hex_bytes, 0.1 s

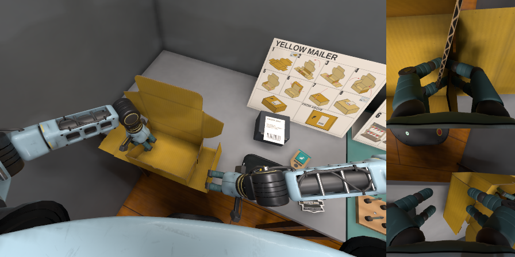R 85 589 140, -37 90 25, -90 -41 13, 56, tips 19 -37 119, 19 36 119, -19 37 119, -19 -36 119. L -205 656 318, 1 100 -1, -91 2 42, 0, tips 18 -7 122, 19 -19 126, -19 -7 121, -19 7 121. Base. Head 6 59. Camera 1468, 0 86 52, 100 0 0

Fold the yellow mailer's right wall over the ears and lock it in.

7DC8AC82C7B580D8817F18008008008008008008008008008008008007FE805803800800800FFF800800800800800800800800800800800800800800800800800
